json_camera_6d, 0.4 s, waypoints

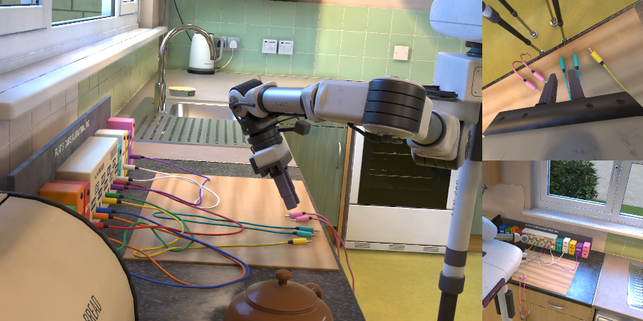R 102 82 1428, 39 92 9, -23 19 -95, 22. Base. Camera 456, 7 -97 -22
{"arm": {"position": [0.102, 0.082, 1.428], "rotation": [0.892, -0.347, -0.289, -0.233, 0.194, -0.953], "gripper": 0.022}, "base": [0.000, 0.000, 0.000]}

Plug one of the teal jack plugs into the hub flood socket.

{"arm": {"position": [0.126, 0.125, 1.430], "rotation": [0.894, -0.349, -0.281, -0.223, 0.197, -0.955], "gripper": 0.022}, "base": [0.000, 0.000, 0.000]}
